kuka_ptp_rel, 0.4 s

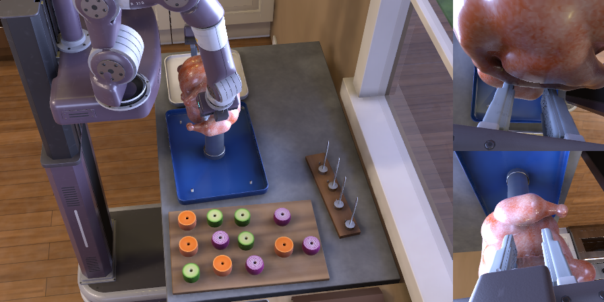R joints 12 -4 70 103 53 34 17, 276 -134 1065, -7 48 -88, -98 -18 -1, 34. L joints -14 9 50 121 99 28 1, 265 30 1071, -3 -47 -88, -100 6 0, 35. Torso joints 905. Base. Camera 182 -1234 2195, 8 65 -76, 99 -12 0

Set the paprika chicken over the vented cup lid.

R: PTP_REL {A1 -0.42, A2 1.01, A3 1.07, A4 -1.36, A5 0.89, A6 -0.96, A7 -0.71}
R: GRIP(34.4)
L: PTP_REL {A1 0.70, A2 1.47, A3 2.34, A4 -2.58, A5 1.39, A6 1.01, A7 -1.99}
L: GRIP(35.3)
